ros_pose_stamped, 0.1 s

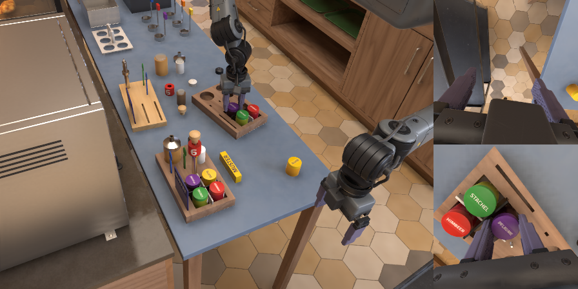R 240 -269 62, 0 0 -100, 98 -22 0, 43. L 255 298 179, 0 0 -100, 0 -100 0, 94. Base. Camera 698 591 851, -30 -64 -71, -92 38 5
right_pose: {position: {x: 0.2400, y: -0.2685, z: 0.0621}, orientation: {x: 0.781, y: 0.625, z: 0.001, w: 0.000}}
right_gripper: {position: 0.0427}
left_pose: {position: {x: 0.2546, y: 0.2981, z: 0.1787}, orientation: {x: 1.000, y: 0.000, z: 0.000, w: 0.000}}
left_gripper: {position: 0.0940}
base: {forward: 0.0000, left: 0.0000, turn_left: 0.000}

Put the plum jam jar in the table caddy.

right_pose: {position: {x: 0.2400, y: -0.2685, z: 0.0611}, orientation: {x: 0.781, y: 0.624, z: 0.001, w: 0.001}}
right_gripper: {position: 0.0566}
left_pose: {position: {x: 0.2546, y: 0.2982, z: 0.1789}, orientation: {x: 1.000, y: 0.000, z: 0.000, w: 0.000}}
base: {forward: 0.0000, left: 0.0001, turn_left: 0.000}
